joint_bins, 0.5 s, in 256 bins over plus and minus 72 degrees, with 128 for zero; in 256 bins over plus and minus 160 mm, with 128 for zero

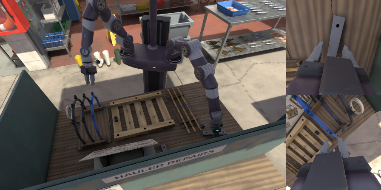R joints 28 28 -12 137 -136 -12 115, 404 -337 335, 33 -2 -94, -8 -100 -1, 32. L joints 43 70 37 40 -28 30 88, 389 562 40, -7 24 -97, 96 29 0, 65. Torso joints 846. Base. Camera 1007 260 1033, -62 -22 -75, -28 96 -5

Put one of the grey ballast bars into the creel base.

128 128 128 128 128 128 128 87 129 138 123 122 128 129 126 177 128 128 128 128
